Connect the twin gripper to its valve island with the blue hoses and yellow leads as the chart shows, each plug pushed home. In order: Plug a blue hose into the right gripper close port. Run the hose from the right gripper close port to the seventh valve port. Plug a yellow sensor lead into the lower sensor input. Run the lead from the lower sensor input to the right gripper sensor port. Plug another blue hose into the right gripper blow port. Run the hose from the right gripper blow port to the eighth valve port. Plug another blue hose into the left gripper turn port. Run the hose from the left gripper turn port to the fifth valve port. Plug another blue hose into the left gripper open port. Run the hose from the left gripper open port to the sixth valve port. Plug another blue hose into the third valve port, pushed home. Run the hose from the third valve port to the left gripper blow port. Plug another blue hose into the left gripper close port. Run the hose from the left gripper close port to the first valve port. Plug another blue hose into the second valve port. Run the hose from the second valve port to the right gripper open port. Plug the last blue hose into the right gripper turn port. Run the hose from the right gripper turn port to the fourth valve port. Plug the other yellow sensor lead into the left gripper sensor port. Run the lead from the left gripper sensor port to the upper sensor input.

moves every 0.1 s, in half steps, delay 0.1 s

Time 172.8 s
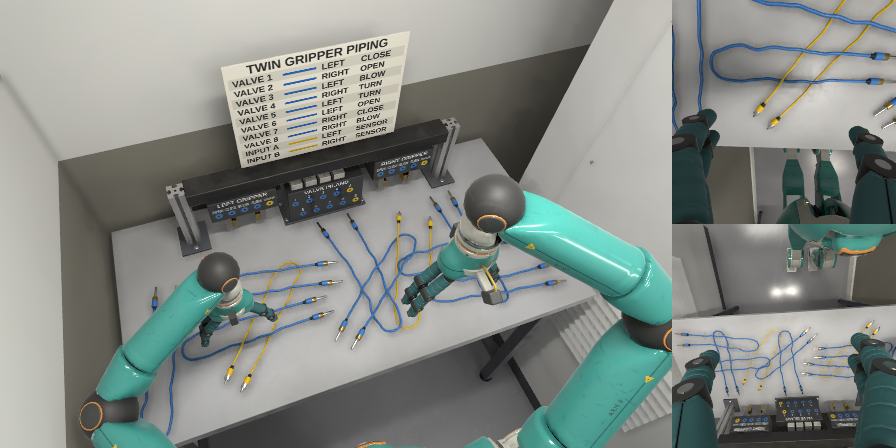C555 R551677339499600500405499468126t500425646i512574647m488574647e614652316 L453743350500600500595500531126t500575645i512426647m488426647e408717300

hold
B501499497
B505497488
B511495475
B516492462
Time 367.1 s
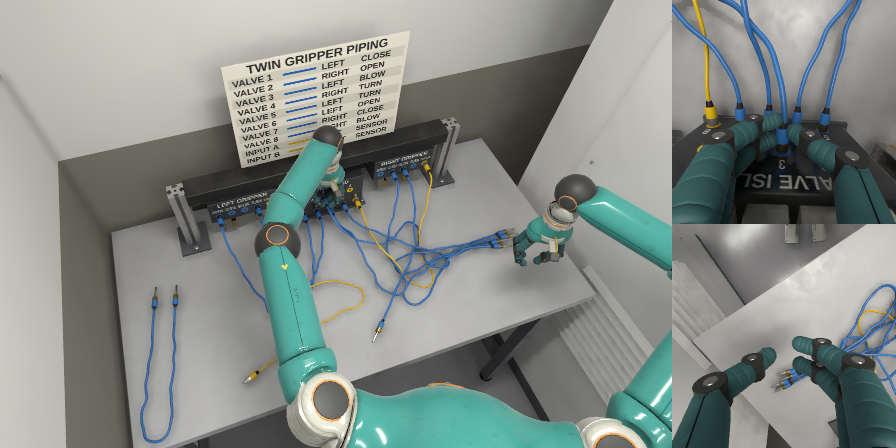C555 R616735391500600500401500515015t500484646i512516646m488516647e668683337 L498761449500600500406500466004t500511645i512491646m488487646e474707379

hold
L493502515
hold
hold
L492502516
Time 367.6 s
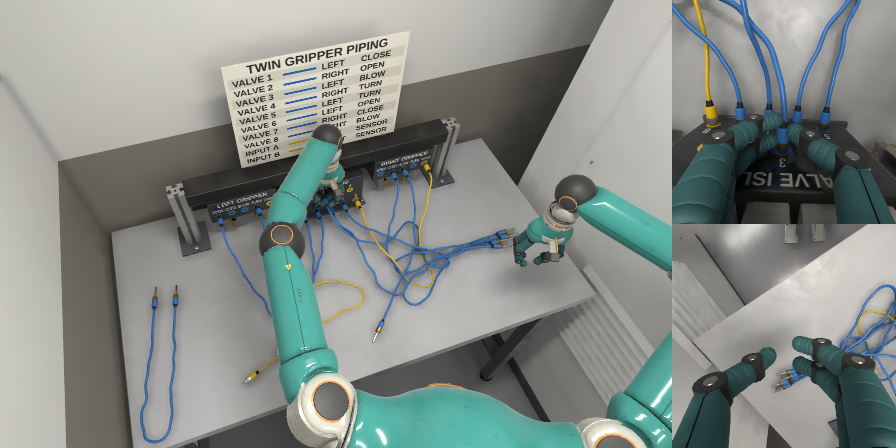C555 R616735390500600500401500515015t500484646i512516646m488516647e668683337 L498760449500600499406500466004t500511645i512491646m488488646e477707379

L491502519
hold
hold
Lt500480489i500515493m500517492
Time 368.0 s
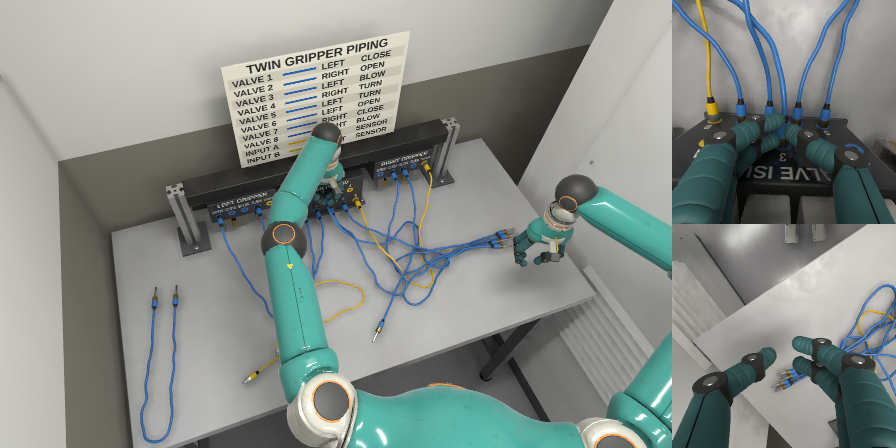C555 R616735390500600500401500515015t500484646i512516646m488516647e668683337 L498760450500600499406500466000t500508644i512493645m488489646e478707380

Lt500484492i500512494m500514494
Lt500486493i500510495m500512495
L496504505t500491496i500506497m500508497
L500502500t500502500i500497500m500500499
L500502497t500509501i500491501m500494500
Lt500510502i500489502m500494501
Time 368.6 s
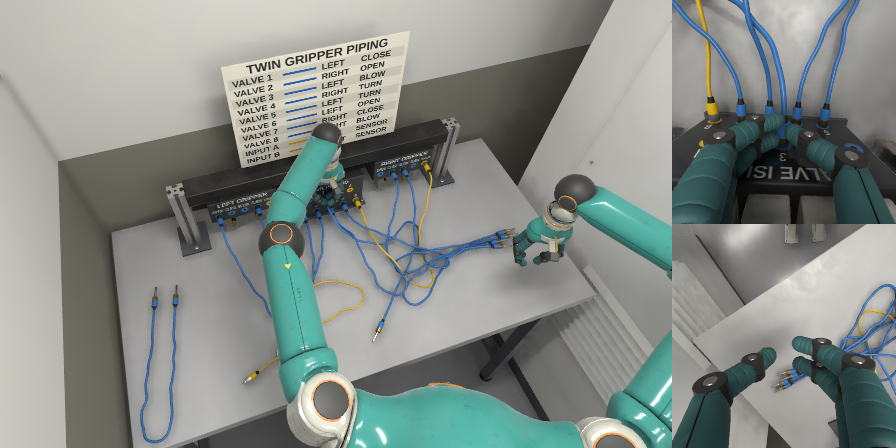C555 R616736391500600500401500515015t500484646i512516646m488516647e668683337 L498760450500600500406500466004t500511644i512492645m488488646e475706379

Lt500509502i500490502m500494501
Lt500503501i500496501m500497501
Lm500499500
Li500501500
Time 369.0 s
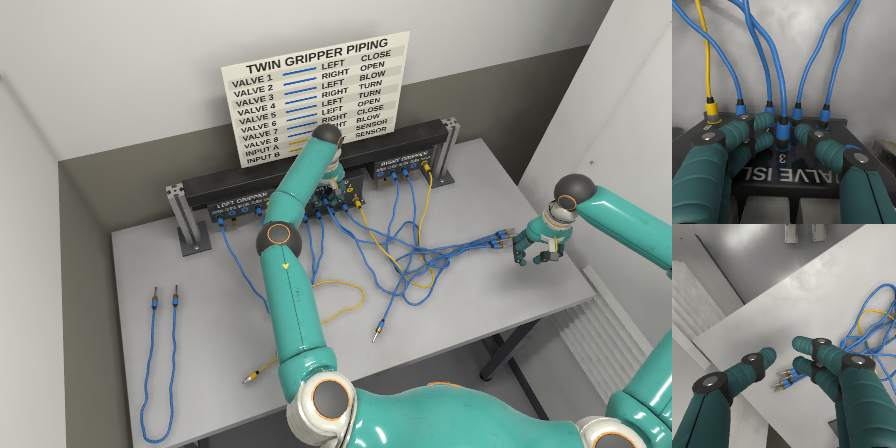C555 R616735391500600500401500515015t500484646i512516646m488516647e668683337 L498760450500600500406500466019t500519646i512482647m488482647e475707379

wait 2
L502500496
L503500493500498500500
L501502494
L499504498i500499500e496494498
L500504500
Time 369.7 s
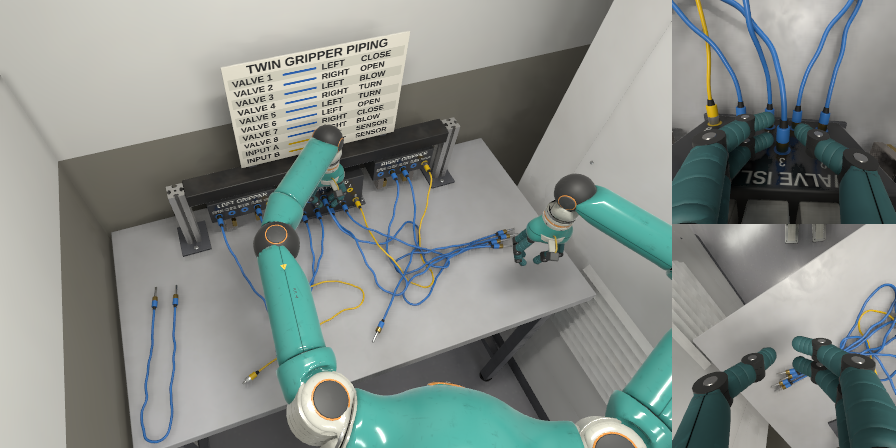C555 R616735391500600500401500515015t500484646i512516646m488516647e668683337 L498760449500600500406500465019t500519646i512483647m488482647e474707378

hold
hold
Lt500495500i500505500m500504500
Lt500494500i500506500m500505500
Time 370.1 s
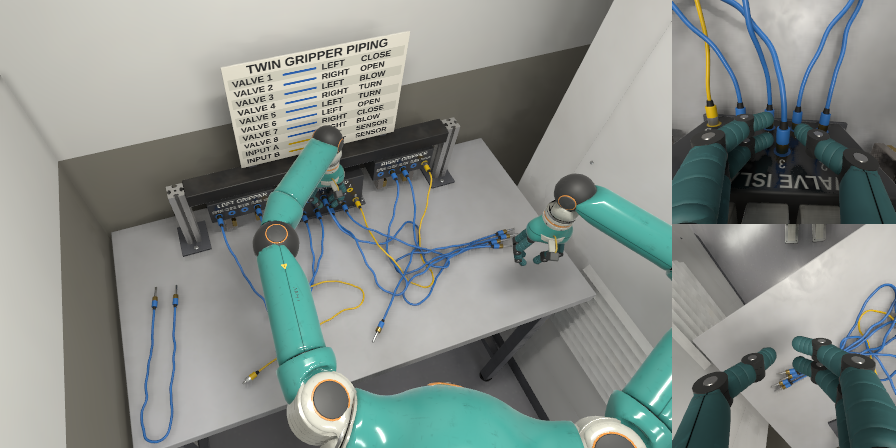C555 R616735391500600500401500515015t500484646i512516646m488516647e668683337 L498760449500600500406500465020t500519646i512482647m488482647e474706378

Lt500494500i500506500m500505500
Lt500494500i500506500m500505500
Lt500499500i500506500m500501500
Lt500500499i500506499
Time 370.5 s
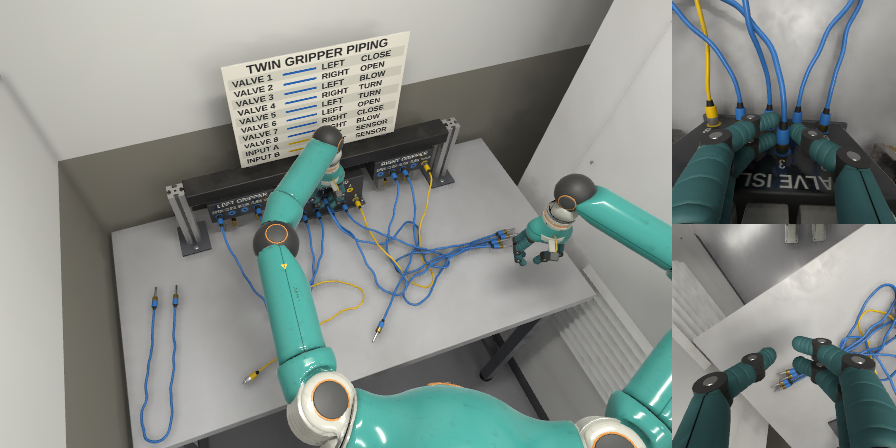C555 R616735391500600500401500515015t500484646i512516646m488516647e668683337 L498760449500600500406500465008t500513647i512489647m488486647e474706378

Lt500496499i500502499m500503499
Lt500490496i500506497m500507497
Lt500484494i500510496m500511496
Lt500482492i500513495m500514495
Li500512494
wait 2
L500502503t500476487i500518491m500519491
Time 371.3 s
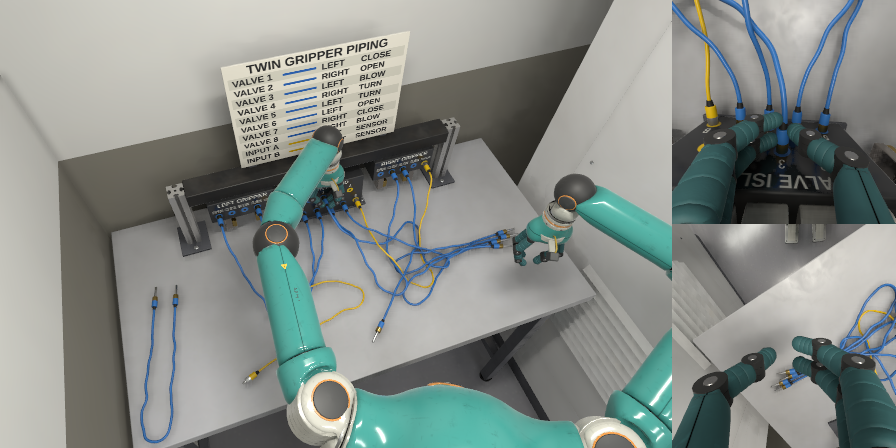C555 R616735391500600500401500515015t500484646i512516646m488516647e668683337 L498760449500600500406500465005t500512646i512491647m488487647e474706378

L498502504499502498500t500472483i500521489m500523489
L496502508t500472483i500522489
L495502511
L495502513
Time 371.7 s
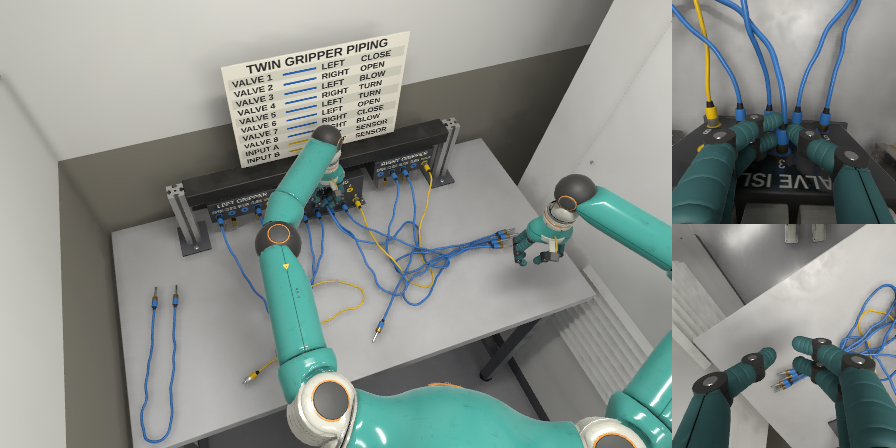C555 R616735391500600500401500515015t500484646i512516646m488516647e668683337 L498760449501600499406500466004t500511645i512491647m488487647e475706379

L494502516
hold
L493502515
hold
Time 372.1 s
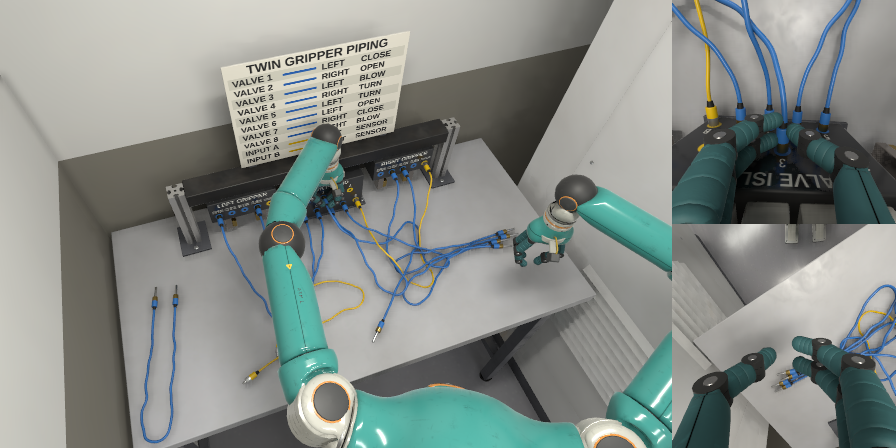C555 R616735390500600500401500515015t500484646i512516646m488516647e668683337 L498760449501600499406500466004t500511645i512491647m488487647e477706379

hold
L491502519
L491502521
hold
Lt500481489i500517491m500517491
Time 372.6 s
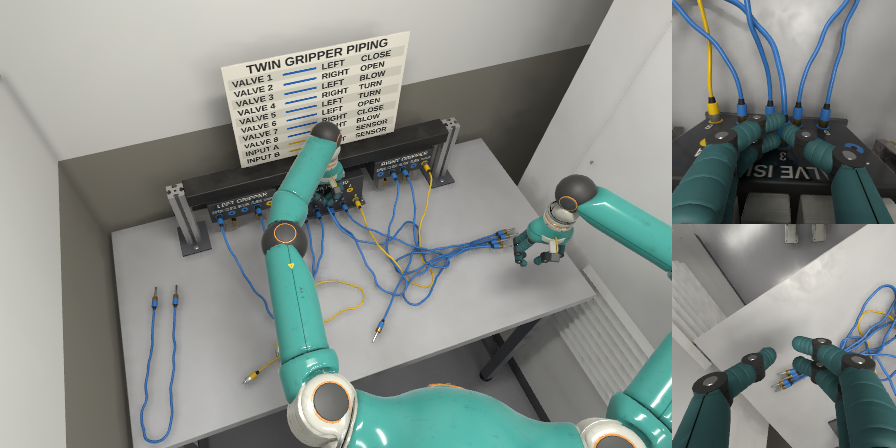C555 R616735390500600500401500515015t500484646i512516646m488516647e668683337 L498759450501600499406501466000t500506643i512493646m488490646e478706380

Lt500485492i500514493m500514494
Lt500488495i500511495m500511496
Lt500491496i500509496m500509497
L494510512t500495498i500505497m500506498
Lt500504501i500497499m500499500
Lt500510502i500492500m500495500
Lt500511503i500491501m500495501
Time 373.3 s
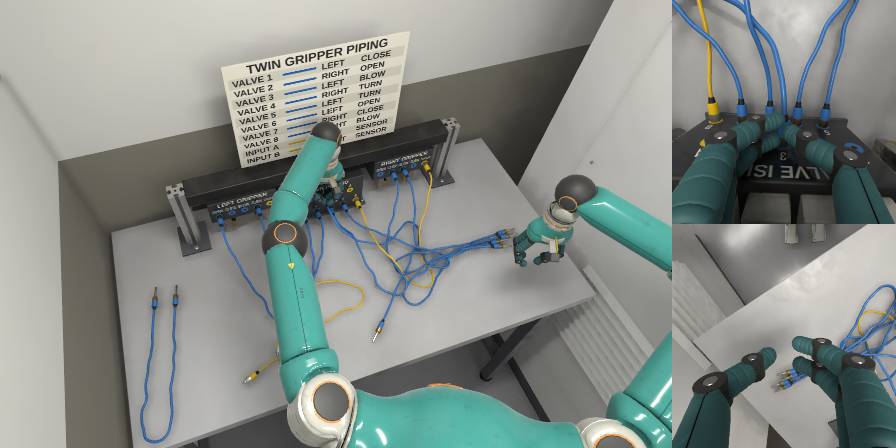C555 R616735390500600500401500515015t500484646i512516646m488516647e668683337 L498759450501600499406500466000t500507643i512493645m488489646e478706380

L495506511t500511503i500490502m500495501
L497500507i500489503m500496501
L503490493t500501500i500488503
L511480475503494500500t500499500i500488503
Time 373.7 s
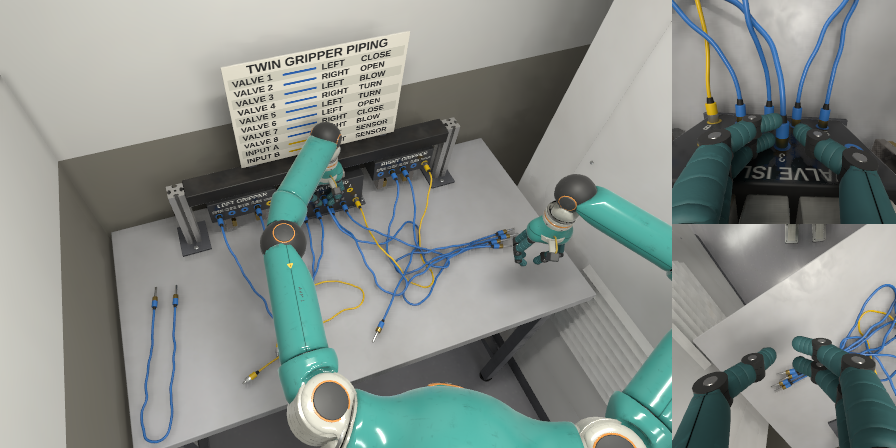C555 R616735391500600500401500515015t500484646i512516646m488516647e668683337 L498760450500600500406500466016t500518646i512486646m488484647e477706380

L522470452503478500500i500498501m500501500
L529470440502458499500t500499500i500503500
L533486432502442499500
L537504425499432498500e457482477
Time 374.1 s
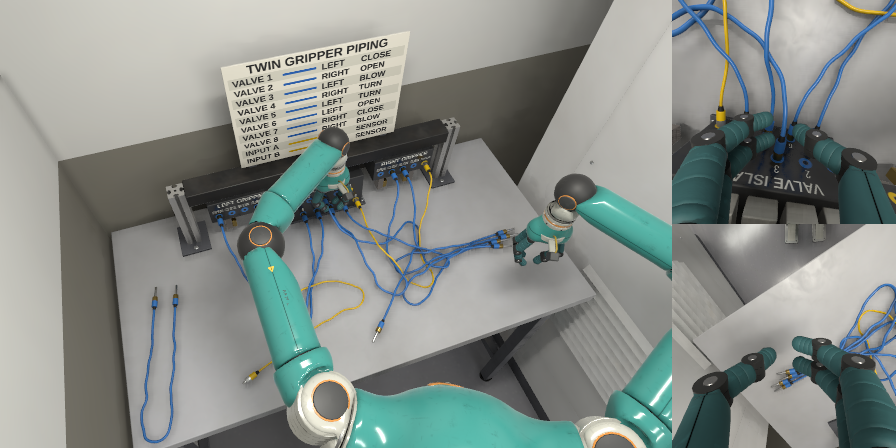C555 R616735391500600500401500515015t500484646i512516646m488516647e668683337 L502754440500600501416501446017t500517646i512482647m488484647e467703376

L540512418499426498500e462484478
L540510418500424497500
L538512419500426497500
L538514422499426498500
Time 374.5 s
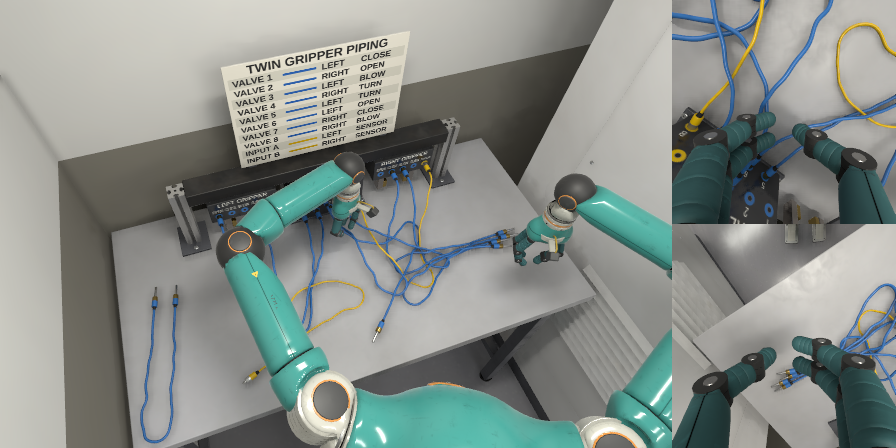C555 R616735391500600500401500515015t500484646i512516646m488516647e668683337 L511756422500600502455502410016t500517646i512484647m488484647e458700370

L537514425499426498500
L537512425500426497500e493490493
L537512425500424497500e493490493
L536512423498424497500e498492497
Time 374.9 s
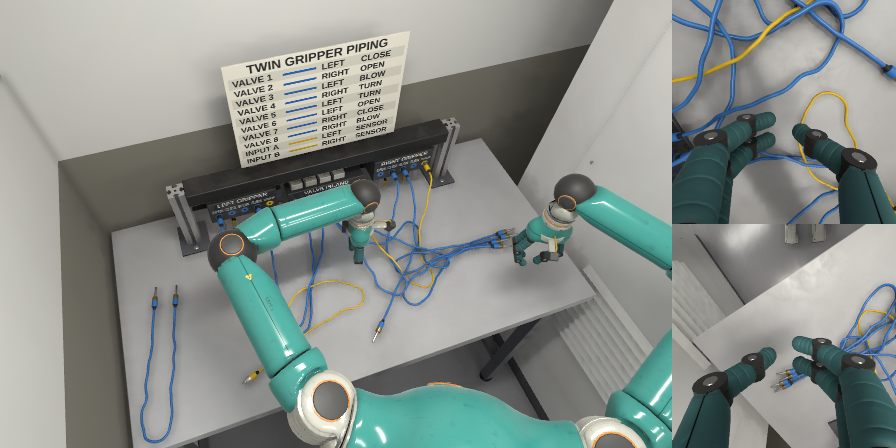C555 R616736391500600500401500515015t500484646i512516646m488516647e668683337 L519759405499600503509503400016t500517646i512484647m488484647e455698368

L538514422498426497500e503492500
L538516419499426498500
L540522418499426498500
L541534417499426498500t500504500i500496500m500496500
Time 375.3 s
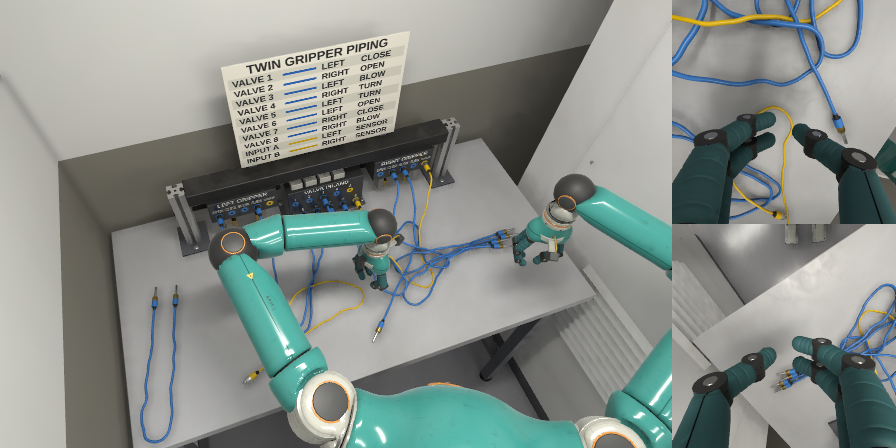C555 R616736391500600500401500515015t500484646i512516646m488516647e668683337 L527763388499600502560502420016t500517646i512484647m488484647e455697368

L535550428499436498500t500505500i500495500m500495500
L527560444499450498500
L517556461499466498500
L509542479499482498500
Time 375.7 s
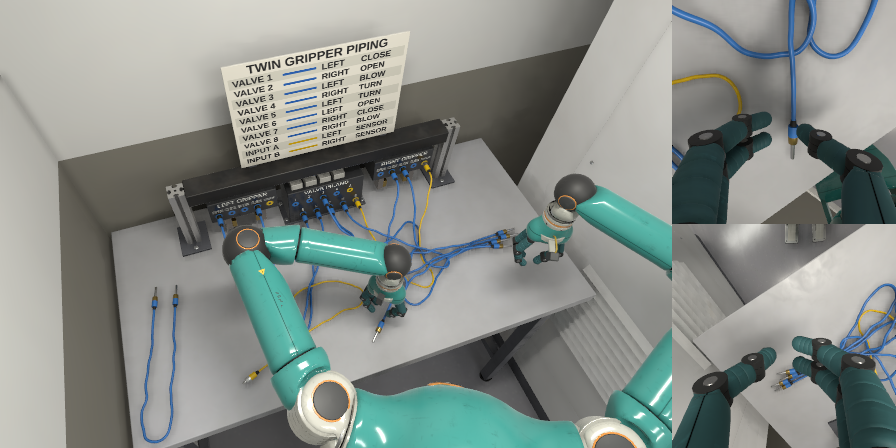C555 R616735391500600500401500515015t500484646i512516646m488516647e668683337 L534775373499600502589502454025t500522646i512479647m488480647e461702373

L503524490499492498500
hold
hold
hold
L500500490500504500500t500498499i500502499m500502499
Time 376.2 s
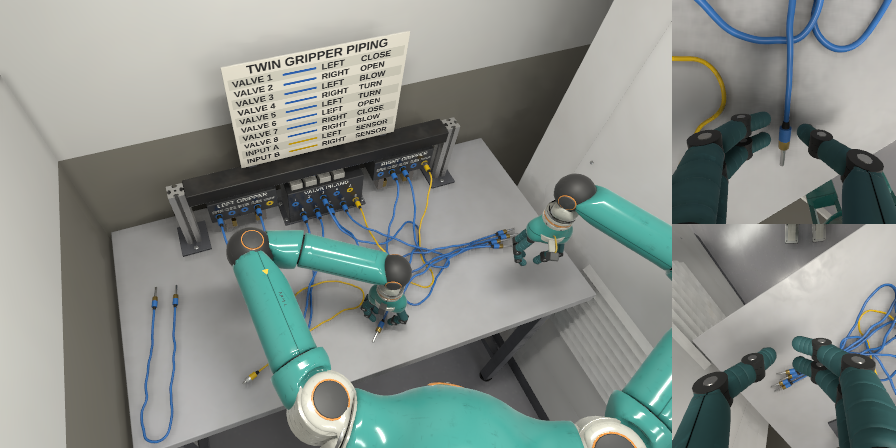C555 R616735391500600500401500515015t500484646i512516646m488516647e668683337 L534778372500600501590501457025t500522646i512479647m488479647e462704373

L499502481497506500500t500494498i500505498m500505498e502494499
L498510484t500498499i500502499m500502499
L498516494500502500500t500495499i500504499m500504499
L499522498t500491497i500507498m500507498
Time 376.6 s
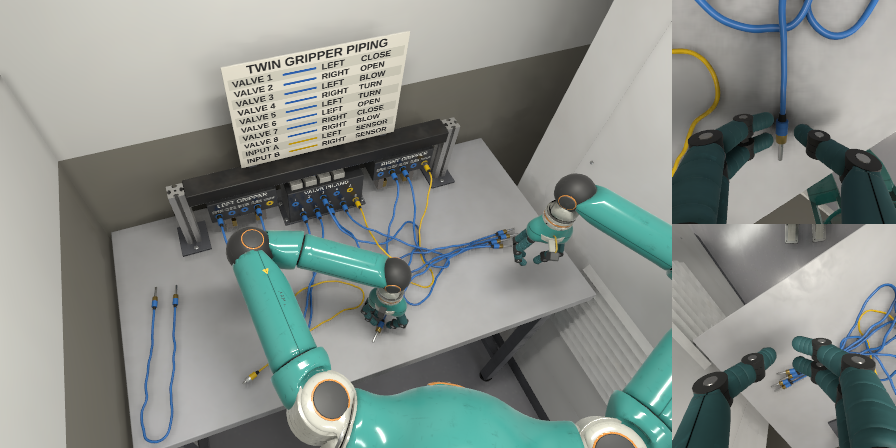C555 R616735391500600500401500515015t500484646i512516646m488516647e668683337 L534779369500600500589500455019t500518644i512482646m488482645e462704373

L500518500t500490497i500508498m500508498
L500510500t500502501i500498501m500498501
L500504500t500508504i500495503m500495503
Lt500505503i500496502m500497502
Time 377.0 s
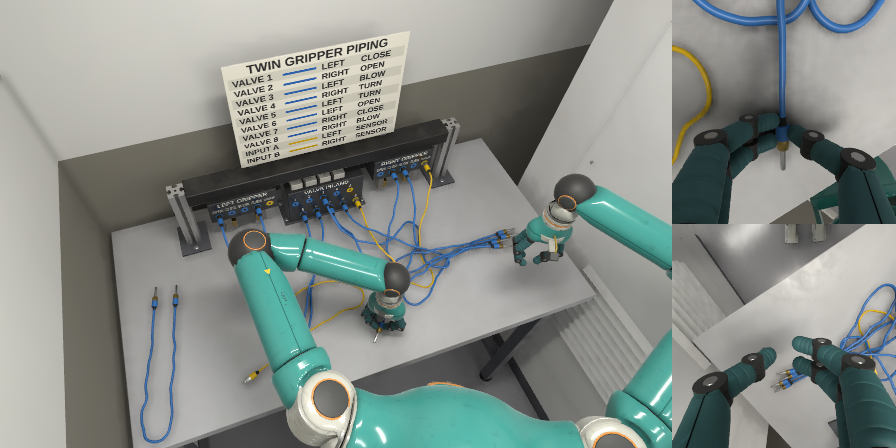C555 R616735391500600500401500515015t500484646i512516646m488516647e668682337 L534782369500600500589501454008t500512643i512487644m488486645e462706374

Lt500497500i500502500m500502500
L500504500t500491497i500507498m500507498
Lt500489495i500509497m500509497
Lt500491496
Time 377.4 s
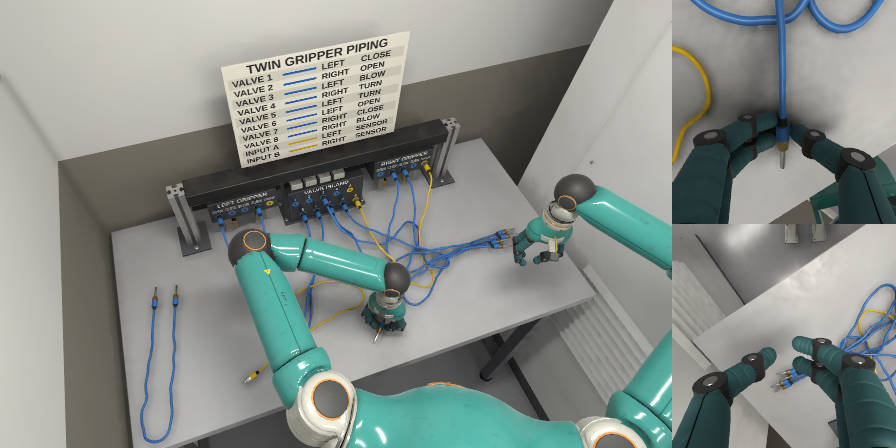C555 R616736391500600500401500515015t500484646i512516646m488516647e668683337 L534782369500600500589500454010t500513644i512486645m488486645e462706374

Lt500491497i500507498
hold
hold
Lm500508498
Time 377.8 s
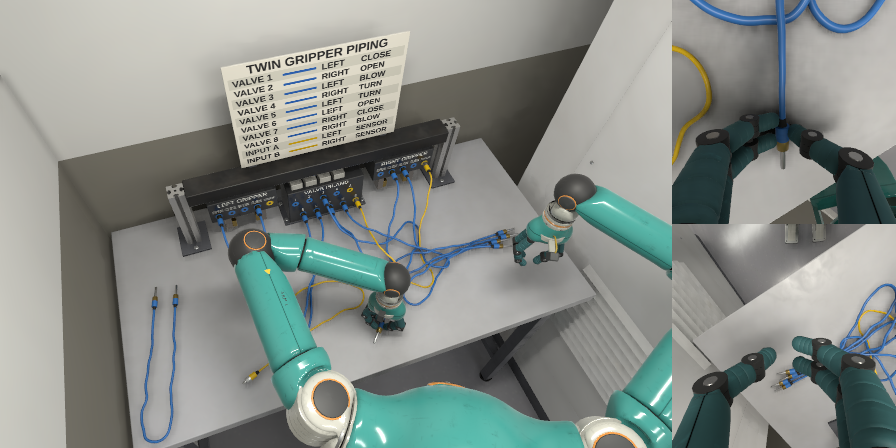C555 R616735391500600500401500515015t500484646i512516646m488516647e668683337 L534782369499600500589501454007t500512644i512487645m488486645e462706374

hold
hold
L500502500t500490496i500509497m500509497
L500500500t500489495m500510497
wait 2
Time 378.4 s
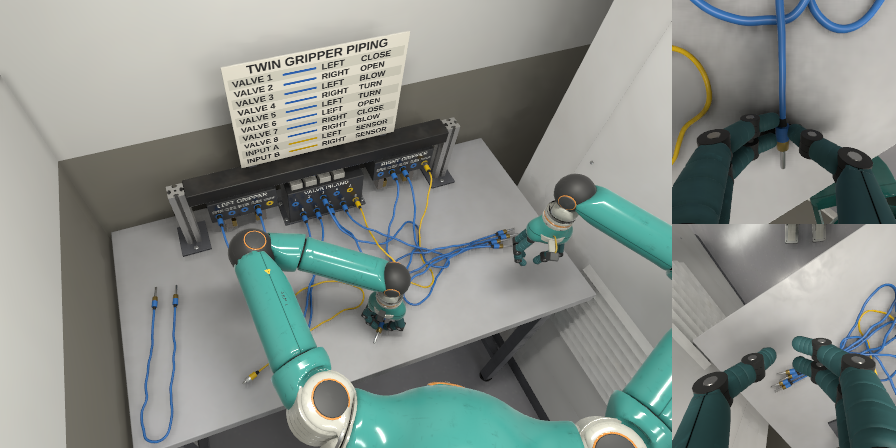C555 R616736391500600500401500515015t500484646i512516646m488516647e668683337 L534782369499600500589501454007t500512644i512488646m488487646e462706374

L498478501
L493454505498502501500
L474446516490510507500
L452448526479520512500
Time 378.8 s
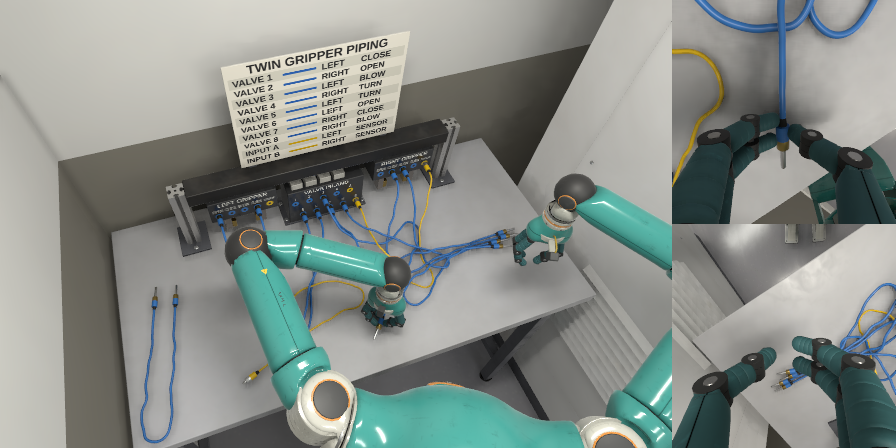C555 R616735391500600500401500515015t500484646i512516646m488516647e668683337 L533776370499600499588501453007t500512644i512488646m488487646e461703373

L438458534478526513500
L432468536484530512500
L428474537486534512500
L428476537488536514500
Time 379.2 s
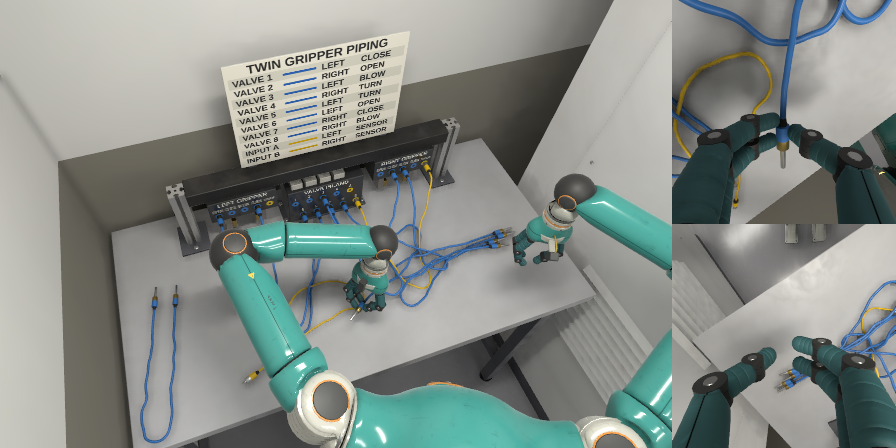C555 R616735391500600500401500515015t500484646i512516646m488516647e668683337 L519767377488598486577500436007t500512644i512488646m488487646e455699368

L429476538488538514500
L429476538489540515500e490484490
L429476535492542516500
L429474535492544516500
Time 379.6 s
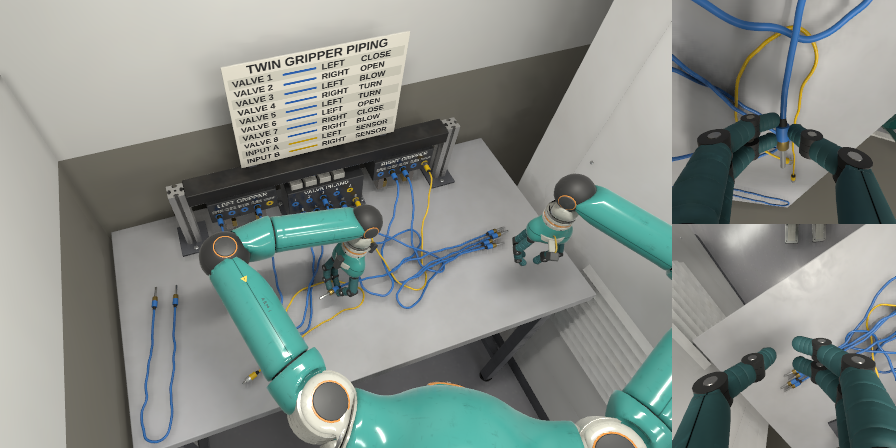C555 R616736391500600500401500515015t500484646i512516646m488516647e668683337 L503762385474595483555500417007t500512644i512488646m488487646e451697365

L428474537493544517500
L429474535496544518500
L428474534496544518500
L428474534496542518500
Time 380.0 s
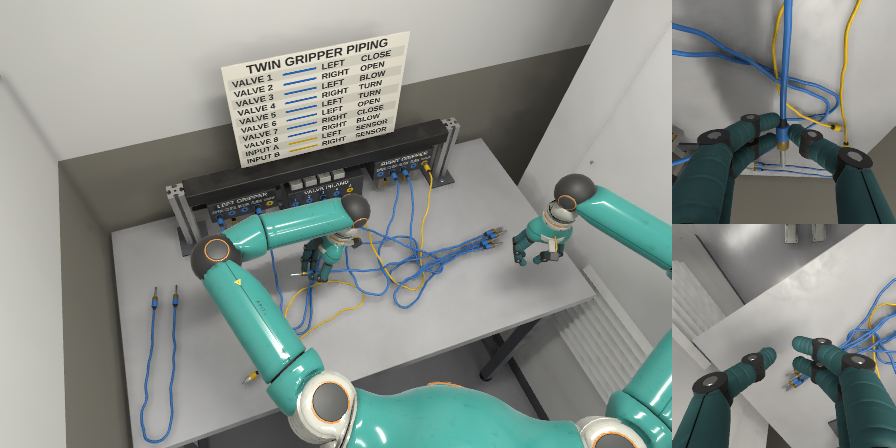C555 R616735391500600500401500515015t500484646i512516646m488516647e668683337 L485755394457590491521500402007t500512644i512488646m488487646e447694361

L428474534497542517500
L428474534500540514500
L428474534500538510500
L427474535501538504500
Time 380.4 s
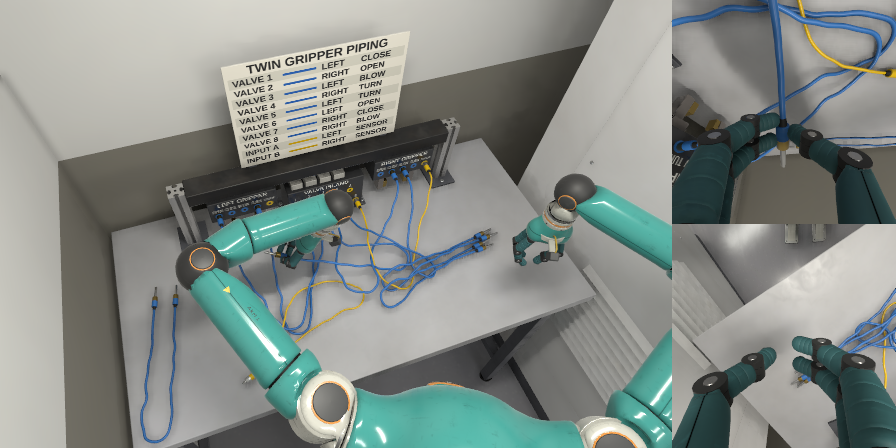C555 R616735391500600500401500515015t500484646i512516646m488516647e668683337 L470750401447585504492500400007t500512644i512488646m488487646e441693355

L426474533501534502500
L426474533501530502500
L427474535501528502500
L430474533500522500500
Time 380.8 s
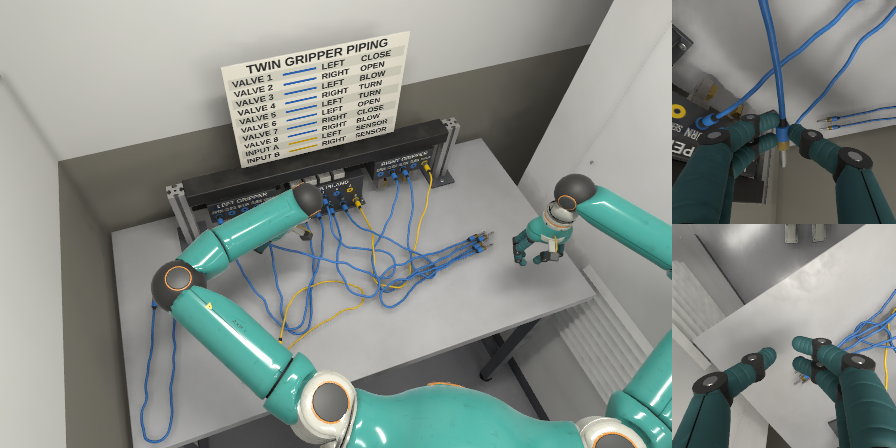C555 R616735391500600500401500515015t500484646i512516646m488516647e668683337 L456745408449585515471500404007t500512644i512488646m488487646e435692347

L441478527500512500500
L456486524498508501500
L480498517494516495500
L500510510486528488500
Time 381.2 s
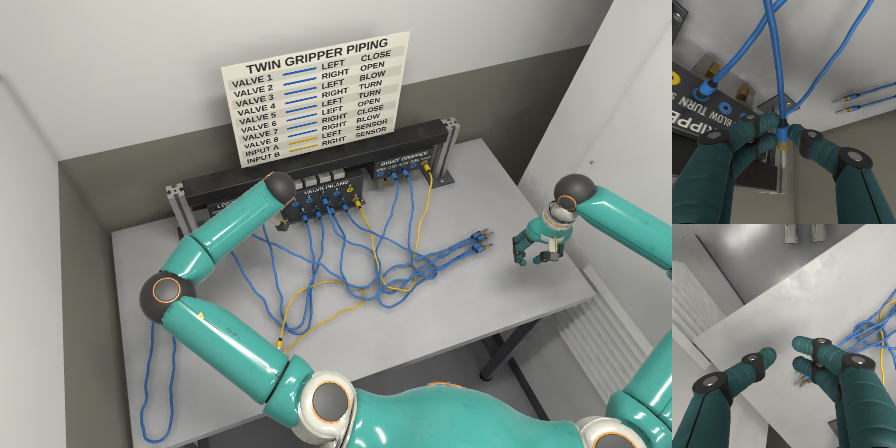C555 R616735391500600500401500515015t500484646i512516646m488516647e668683337 L444741414452585519461499408007t500512644i512488646m488487646e431692342

L509518509481538484500
L511520509479542481500e498496494
L513522511478544479500e500494497
L514524512478546479500
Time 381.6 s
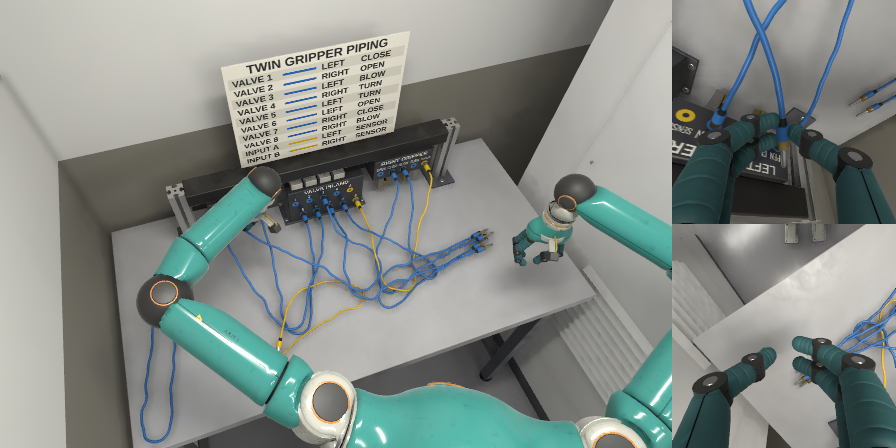C555 R616735391500600500401500515015t500484646i512516646m488516647e668683337 L447746416472594517433494426007t500512644i512488646m488487646e430691340

L514526512477548477500
L511524512475548476500
L508520511475550476500
L507516510477548477500
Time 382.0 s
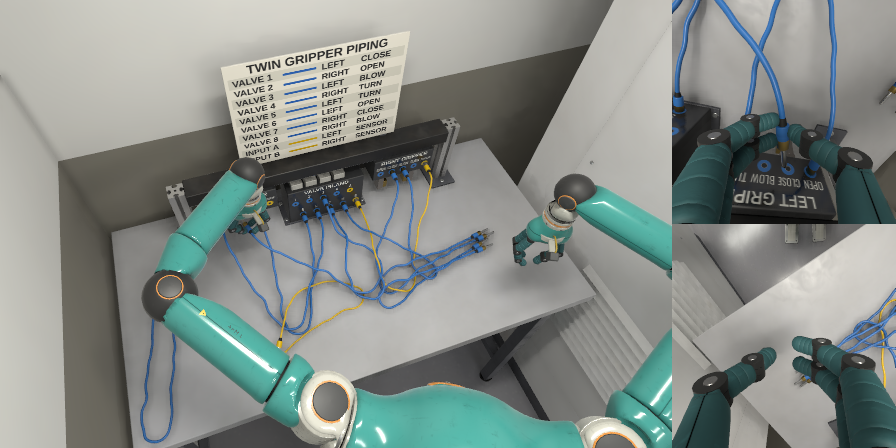C555 R616735391500600500401500515015t500484646i512516646m488516647e668683337 L450750418491599508413496451007t500512644i512488646m488487646e432693343

L506510505485530486500
L503504500495512496500
hold
hold
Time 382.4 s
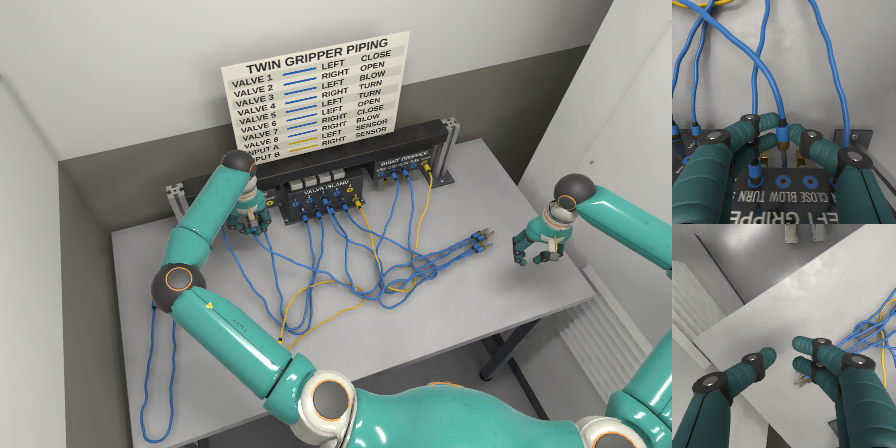C555 R616735391500600500401500515015t500484646i512516646m488516647e668683337 L451752419500600500405500469007t500512644i512488646m488487646e434694347

L493498507503504493500
L488498514507508485500
L486498515510510483500
L486498512508510484500
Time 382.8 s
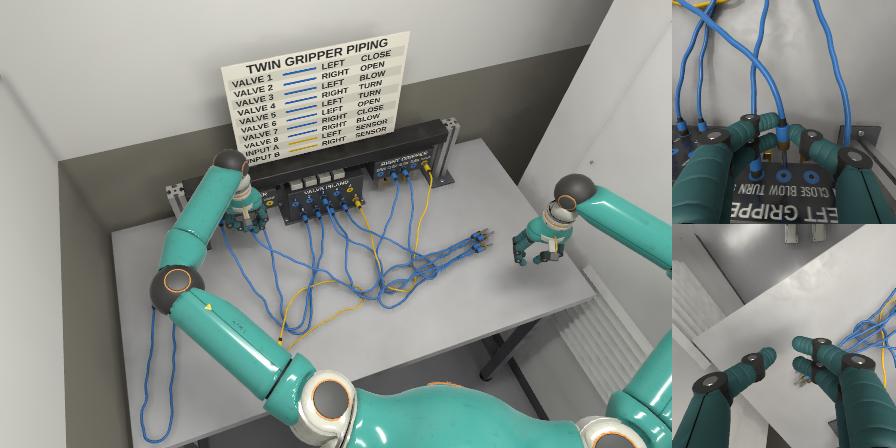C555 R616735391500600500401500515015t500484646i512516646m488516647e668683337 L450752421507600504404508472007t500512644i512488646m488487646e433695346

L491500511506508491500
L495504511
L497506510
L496506508
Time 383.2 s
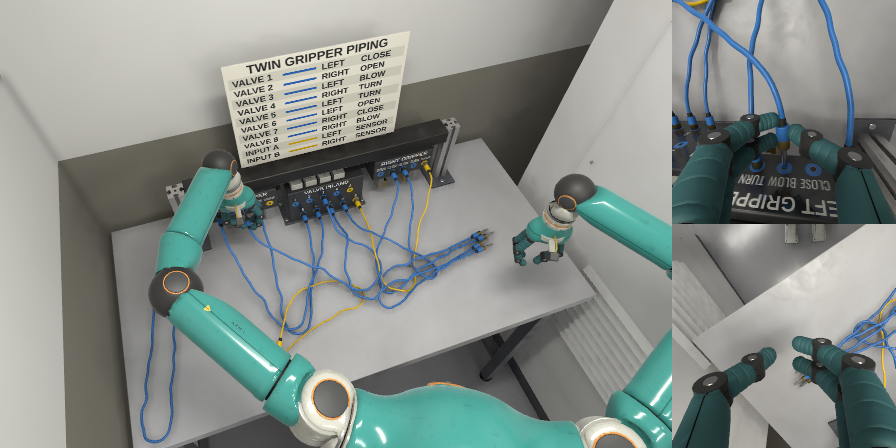C555 R616735391500600500401500515015t500484646i512516646m488516647e668683337 L448752424513599507404514477007t500512644i512488646m488487646e433696346

L496504508
L497502507
hold
L498500501
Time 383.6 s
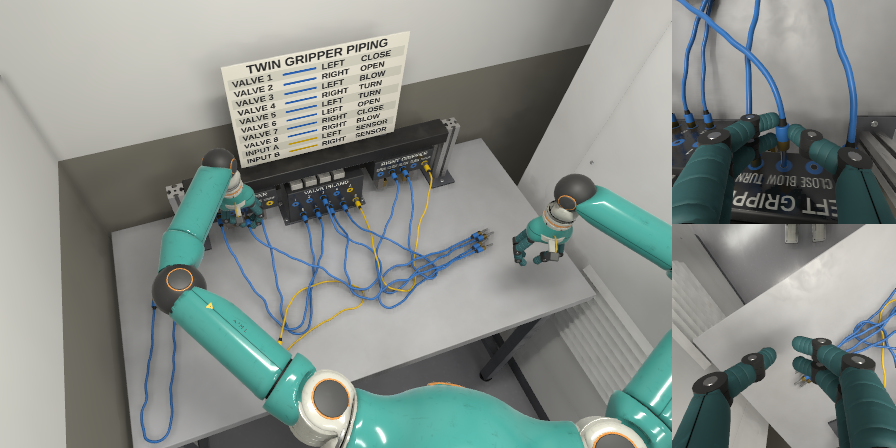C555 R616735391500600500401500515015t500484646i512516646m488516647e668683337 L448753425513599507404514477007t500512644i512488646m488487646e434696347

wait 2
L498500504
L497500510
L495500511
L495502511
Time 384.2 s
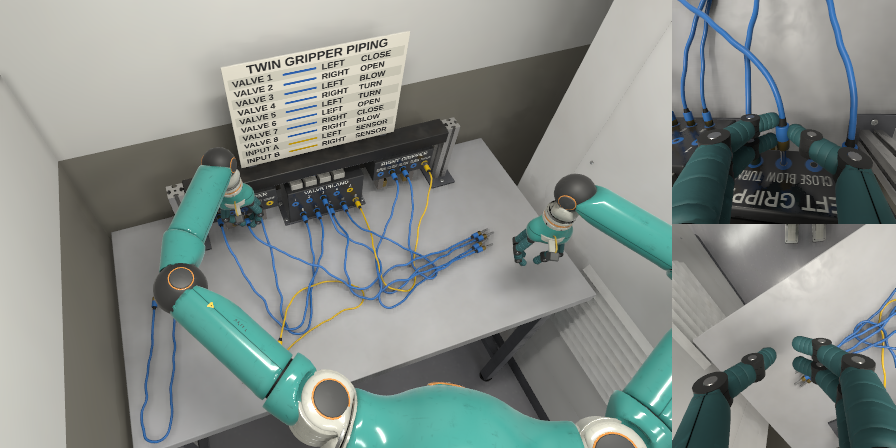C555 R616735391500600500401500515015t500484646i512516646m488516647e668683337 L447753427513599507404514477007t500512644i512488646m488487646e435697349

L494500512
L495500513
hold
L496502505500500500500
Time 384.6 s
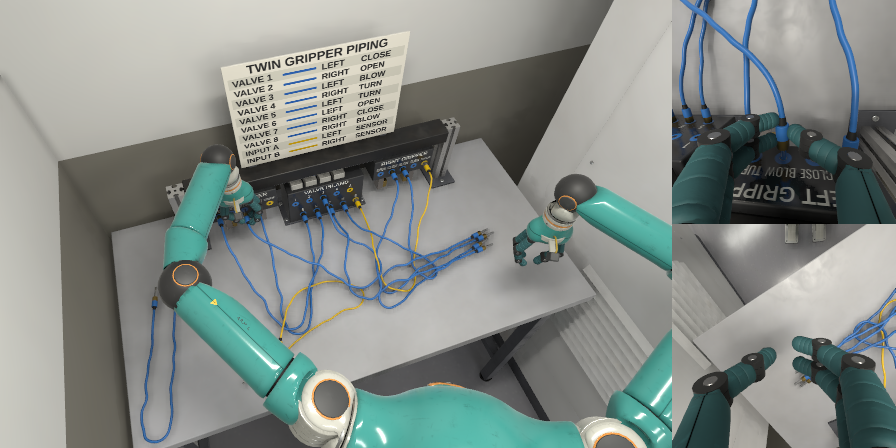C555 R616735391500600500401500515015t500484646i512516646m488516647e668683337 L447753428513599507404514477007t500511644i512488646m488487646e436697350

Lt500488495i500510496m500510496
hold
L498500504t500485493i500513495m500513495
L496500508t500478488i500519491m500520491
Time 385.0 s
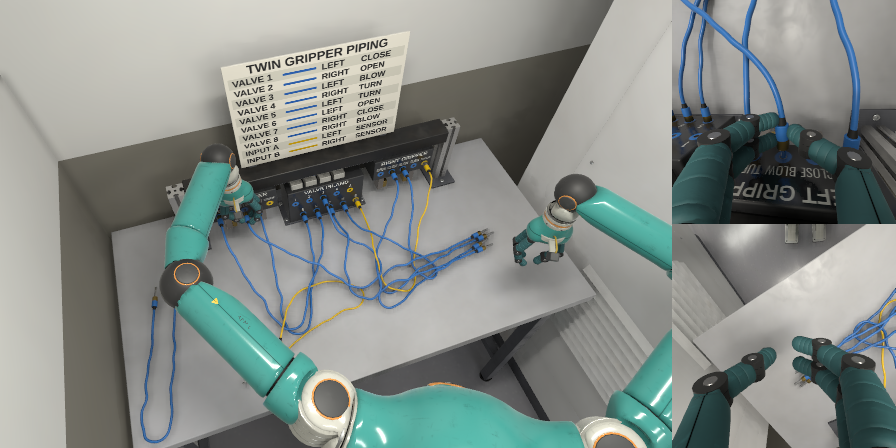C555 R616735391500600500401500515015t500484646i512516646m488516647e668683337 L447753429513599506404514477007t500511644i512487646m488487646e436697351

L494500512t500477487i500521491m500521491
L493502515i500521490
L492502520t500477487
L490502524m500521490
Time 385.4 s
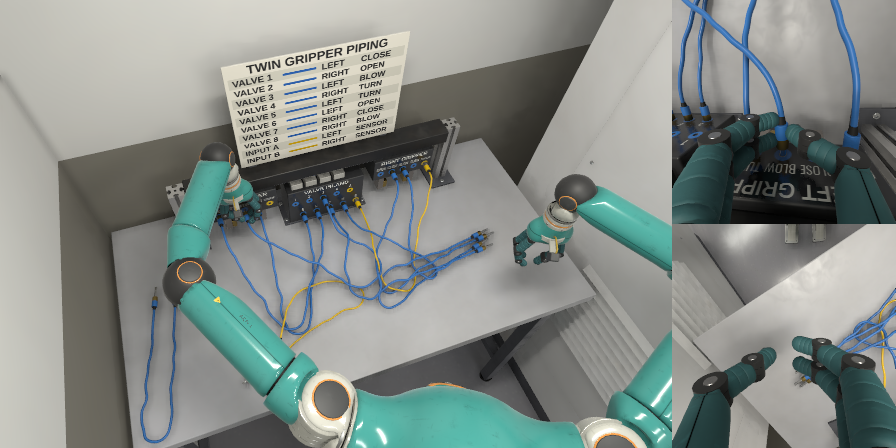C555 R616735391500600500401500515015t500484646i512516646m488516647e668683337 L446753430513599506404514477005t500510644i512487646m488487646e437698352

L491502521
L493502515
L495502511
hold
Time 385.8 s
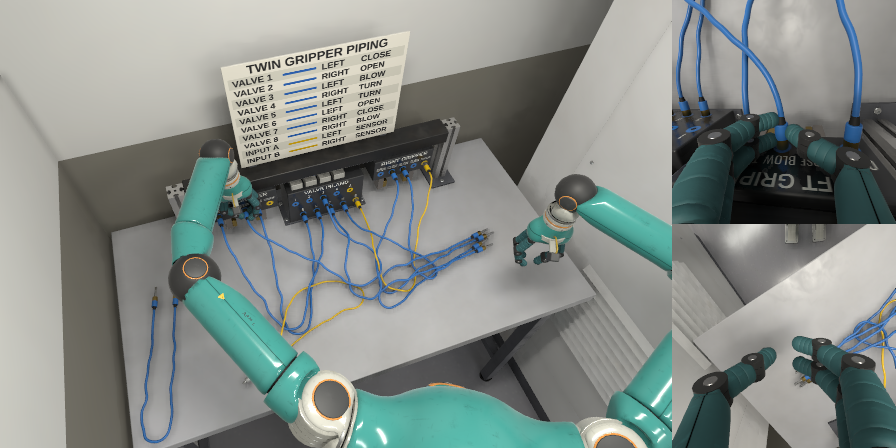C555 R616735391500600500401500515015t500484646i512516646m488516647e668683337 L446753432513599506404514477005t500510643i512487646m488487646e439698354

hold
L496502505t500480489i500519491m500519491
L499500498t500490495i500511495m500511495
L499500498t500502500i500501499m500501499
L499500498t500507502i500497500m500498500
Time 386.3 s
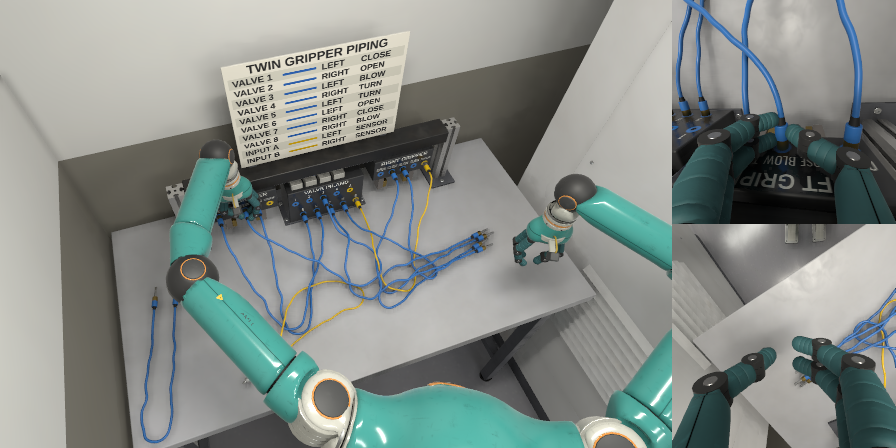C555 R616736391500600500401500515015t500484646i512516646m488516647e668683337 L446753431513599507404514477006t500510644i512487646m488486646e438698354

L499498498t500507502
L501494494t500506502
L507486478t500502501
L509474461498500501500
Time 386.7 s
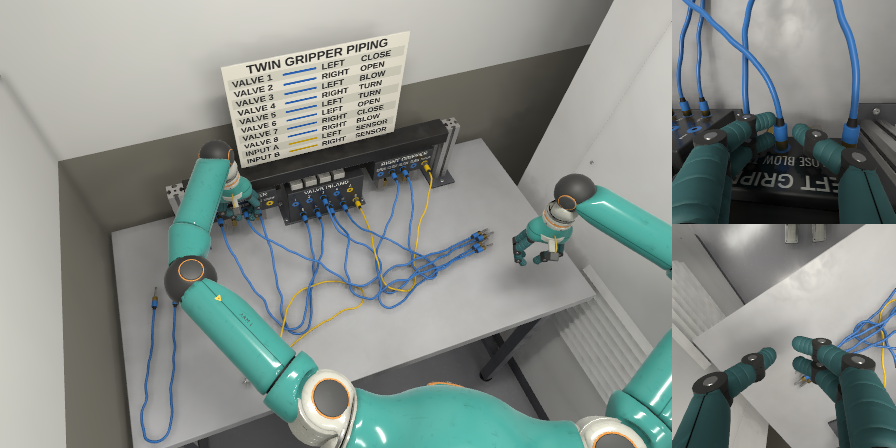C555 R616736391500600500401500515015t500484646i512516646m488516647e668683337 L446752430513599507404514477016t500517646i512484647m488484646e438698353

L493462446500500503500t500499500
L470456438498500504500
L433472437496502505500
L406492437496504505500
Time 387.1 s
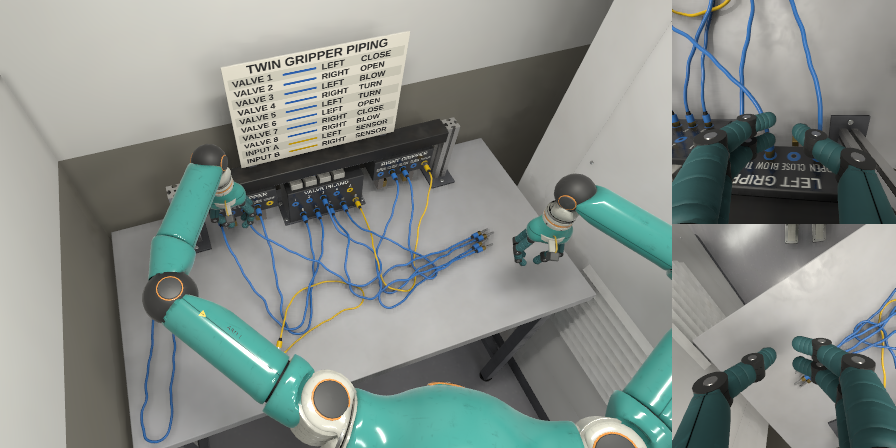C555 R616735391500600500401500515015t500484646i512516646m488516647e668683337 L442744418510599506403511477015t500517646i512484646m488484646e431694343

L401508426495504503500
L410518414496504505500
L417534414497504507500
L423552420496502505500
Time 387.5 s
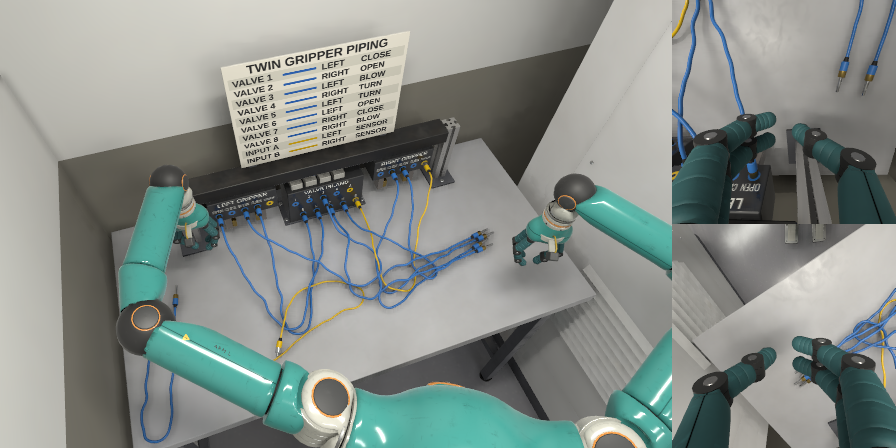C555 R616735391500600500401500515015t500484646i512516646m488516647e668683337 L421747402506600504402507480015t500517646i512484646m488484646e425693328

L432570428496502505500
L439584438496504505500t500504499i500496500m500496500e490504458
L451586449496504505500t500505499i500495500m500495500
L464578459498502504500t500505500
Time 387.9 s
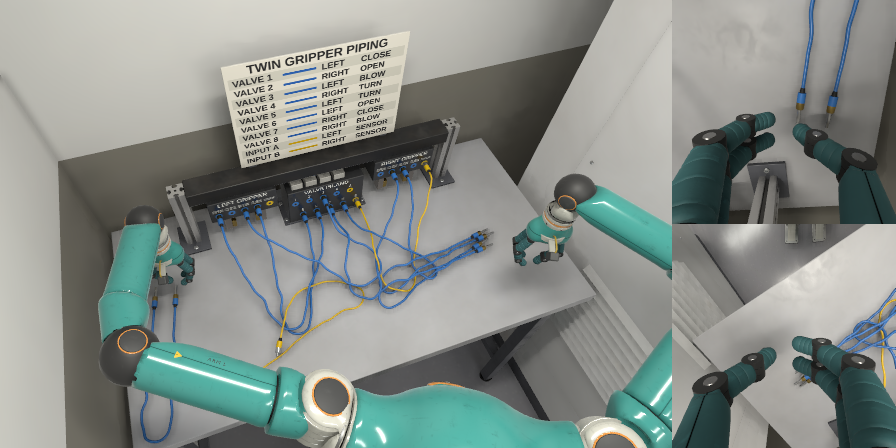C555 R616735391500600500401500515015t500484646i512516646m488516647e668683337 L407763387503600501402503482019t500519645i512482646m488483646e422692316

L474564470498500504500
L486546483500500503500
L494526492
hold
